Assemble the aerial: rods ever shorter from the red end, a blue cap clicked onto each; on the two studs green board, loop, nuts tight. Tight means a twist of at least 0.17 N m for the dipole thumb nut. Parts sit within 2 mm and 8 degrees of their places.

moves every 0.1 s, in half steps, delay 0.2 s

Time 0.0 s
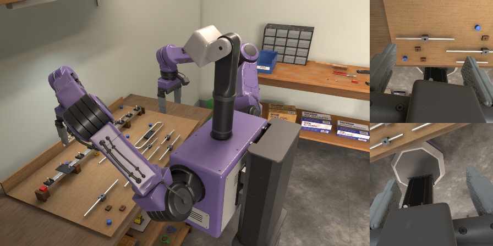C532 R485645518500600500555500583094e563600546 L403648468500600500555500583094e445586396

hold
B500500498
B500500493
B500500484
B500500476
R502500502 B500500468
L502500502 B500500461
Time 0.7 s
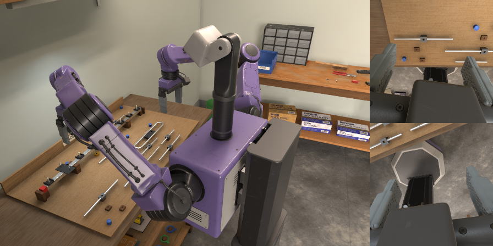C532 R487645519500600500558500582094e568600545 L404648472500600500558500582094e444586399

L502500502 B500500453
R502500500 B500500447
B500500441
B500500436
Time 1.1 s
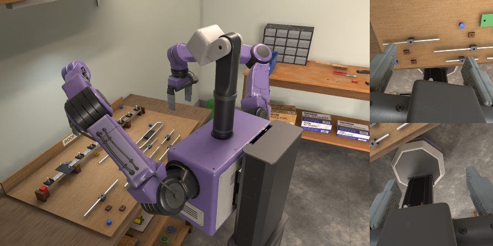C532 R499645524500600500567500574094e583600540 L411648487500600500567500574094e441586412

L500498502 B500500430
R502500500 B500500425
L502500502 B500500421
B500500418
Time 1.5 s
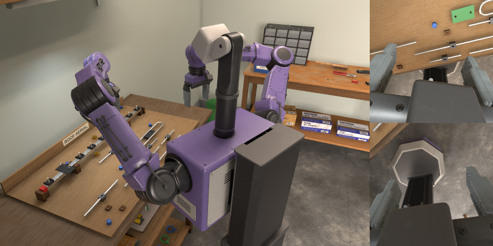C532 R518645530500600500580500561094e604600529 L425648510500600500580500561094e440586431

B500500415
B500500412
B500500411
B500500411
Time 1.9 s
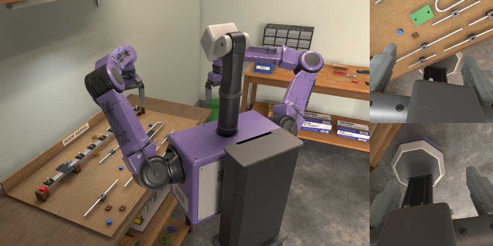C532 R543645532500600500592500540094e627600510 L448648535500600500592500540094e445586454

B500500411
B500500412
B500500413
B500500416
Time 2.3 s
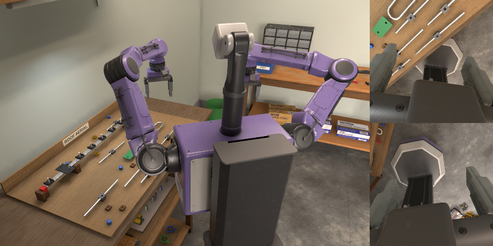C532 R570645527500600500599500516094e646600485 L479648554500600500599500516094e455586477

B500500419
B500500423
B500500427
B500500432
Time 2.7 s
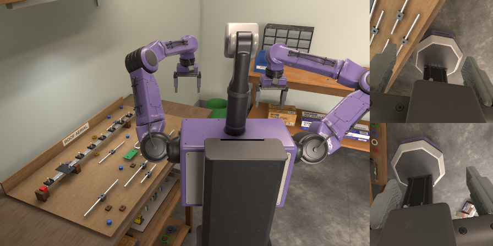C532 R593645516500600500600500492094e657600458 L511648564500600500600500492094e469586495

B500500438
L498498500 B500500444
B500500451
B500500458
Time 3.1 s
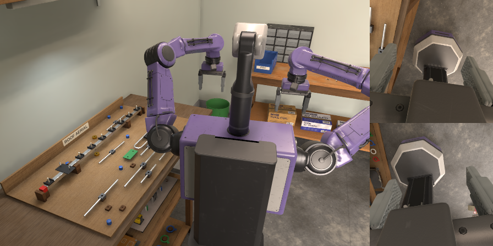C532 R609645504500600500596500473094e661600436 L538648567500600500596500473094e483586506

L498500500 B500500465
R498498502 B500500472
L496500500 B500500480
B500500488
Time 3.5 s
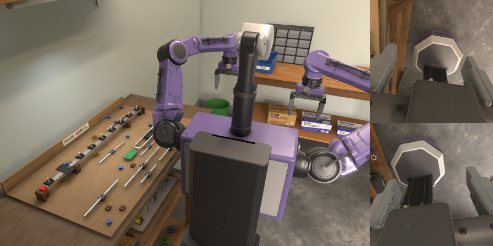C532 R618645496500600500593500462094e661600423 L554648566500600500593500462094e492586512

R498500502 L496500500
hold
hold
hold
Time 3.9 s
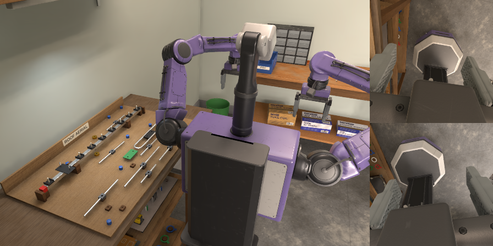C532 R620645493500600500591500459094e661600421 L558648566500600500591500459094e493586513

L500500500
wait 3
L496504500
L490514501496498500500
L478530504492496503500e500500500
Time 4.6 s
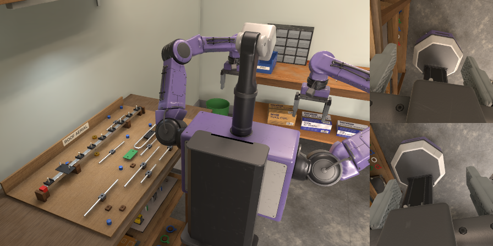C532 R620645494500600500591500460094e661600421 L557648566500600500591500459094e493586512

L464546507488494503500e502500500
L448562508486490503500e502500498
L435574509484486503500e498500500
L416582509482482501500e498500500
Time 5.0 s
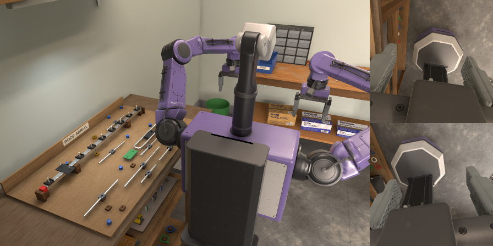C532 R620645494500600500591500460094e661600421 L553653567499600495592499462094e493586513

L400590508480478502500e498500502
L384594507480472500500e496502500
L368594507482466499500e496502502
L352592504486460497500e494500500
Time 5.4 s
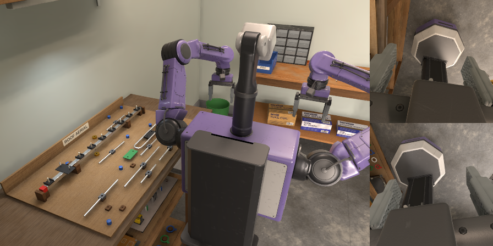C532 R620645494500600500591500460094e661600421 L539667568499599484596497472094e492586513

L336584501490454497500e494498498
L321576496496450498500e494496496
L309564491500444500500e494496494
L298552486508442501500e494494494
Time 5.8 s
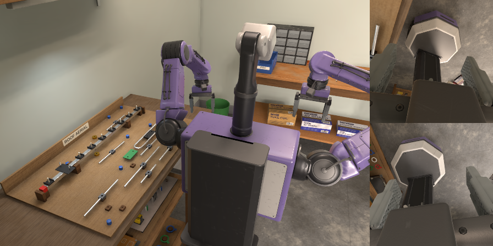C532 R620645494500600500591500459094e661600421 L514683569506597476600493496094e491586513

L289538477514438505500e493494493
L285524467519438511500e495492490
L284510453523436514500e497490488
L286498439526438520500e501490488
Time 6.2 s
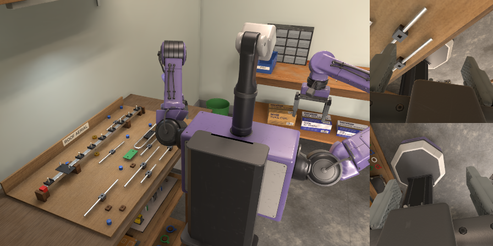C532 R620645494500600500591500459094e661600421 L481692566513598484595493529094e489585512

L293488422526438524500e505490488
L306478409524442530500e509492487
L321470400523444532500e511492487
L341464394521448534500e513492489
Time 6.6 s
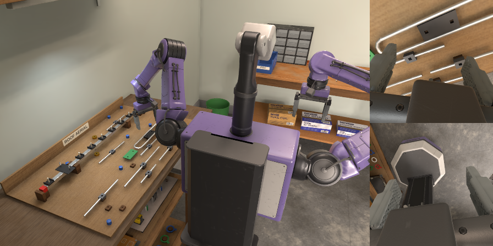C532 R620645494500600500591500460094e661600421 L445692556506600502579495561094e489583510

L361460395519452533500e511492491
L384460399517458531500e511494493
L406462409512464527500e511496493
L427466422508470523500e510498495
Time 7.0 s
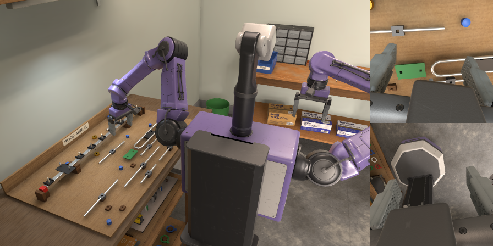C532 R620645494500600500591500459094e661600421 L418686539485598513558498582094e490582507

L449474440505478518500e508498497
L469482460503486512500e506500500
hold
L493496493
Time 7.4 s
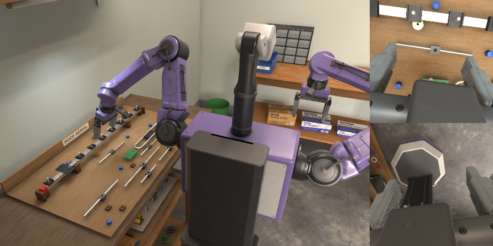C532 R620645494500600500591500459094e661600421 L406680526471594515543500590094e491581506

hold
L500500500
hold
hold
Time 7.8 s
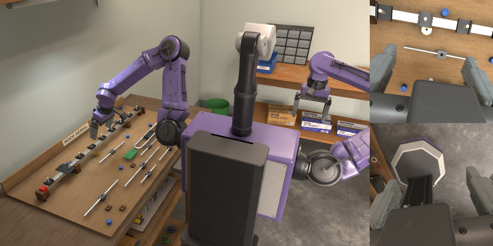C532 R620645494500600500591500459094e661600421 L405680524469594514542500591094e491581507

L500488500
L500482498500498500500
L493494493
L491520487500496500500
L489548487
L493562493500498500460
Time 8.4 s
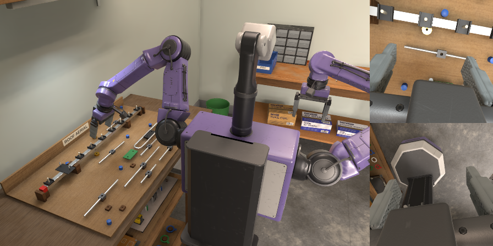C532 R620645494500600500591500459094e661600421 L404678524469594514541500591094e491581506

L498556496500498500460
L500538498500500500460
L502520500500500500485
hold
